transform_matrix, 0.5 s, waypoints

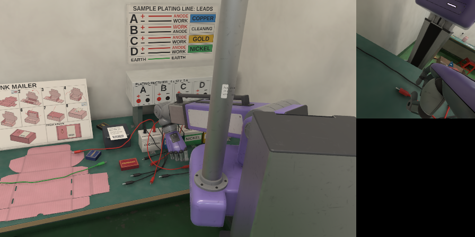R 404 229 51, 12 -20 -97, -93 -36 -4, 5, tips 18 31 104, 18 65 105, 6 36 87, -8 31 78, -18 32 70. Base. Camera -673 276 819, 88 -1 -47, 2 -100 5
matrix: 0.338 -0.933 0.124 0.404 -0.911 -0.358 -0.204 0.229 0.234 -0.044 -0.971 0.051; gripper: 0.005; thumb: 0.018 0.031 0.104; index: 0.018 0.065 0.105; middle: 0.006 0.036 0.087; ring: -0.008 0.031 0.078; little: -0.018 0.032 0.070
base: 0.000 0.000 0.000

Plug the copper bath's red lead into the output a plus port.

matrix: 0.377 -0.918 0.123 0.403 -0.897 -0.395 -0.198 0.230 0.230 -0.036 -0.972 0.029; thumb: 0.018 0.030 0.104; ring: -0.008 0.031 0.077; little: -0.018 0.033 0.070
